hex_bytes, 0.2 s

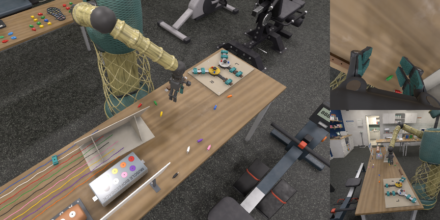R 79 1122 991, 0 100 0, -53 0 -85, 74. Base. Camera 1232, 0 79 61, 100 0 0

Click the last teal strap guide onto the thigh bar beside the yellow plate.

77E8537C38017FF7C7569800800800
